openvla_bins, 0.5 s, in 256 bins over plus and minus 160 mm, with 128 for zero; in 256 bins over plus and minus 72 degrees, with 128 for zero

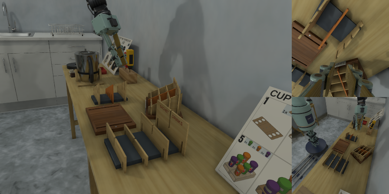R -131 -189 1049, 36 93 3, 55 -25 80, 30. Base. Camera 440, 4 -93 -38

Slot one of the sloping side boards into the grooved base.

126 176 158 141 172 153 44 128 128 128
